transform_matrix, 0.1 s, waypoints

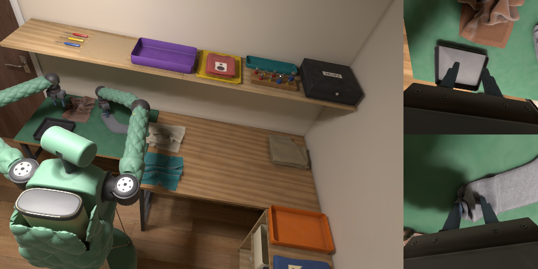R 893 173 15, -8 -7 -99, -75 -66 10, 40. L 744 426 193, 0 0 -100, -1 -100 0, 48. Base. Camera -589 -500 1547, 68 -5 -73, 9 -99 15
right matrix: 0.660 -0.747 -0.078 0.893 -0.751 -0.656 -0.069 0.173 0.000 0.104 -0.995 0.015; gripper: 0.040
left matrix: 1.000 -0.012 0.003 0.744 -0.012 -1.000 0.002 0.426 0.003 -0.002 -1.000 0.193; gripper: 0.048
base: 0.000 0.000 0.000

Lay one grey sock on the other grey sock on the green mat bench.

right matrix: 0.659 -0.746 -0.093 0.892 -0.752 -0.654 -0.081 0.172 -0.001 0.123 -0.992 0.012; gripper: 0.028
left matrix: 1.000 -0.012 0.003 0.745 -0.012 -1.000 0.002 0.426 0.003 -0.002 -1.000 0.192
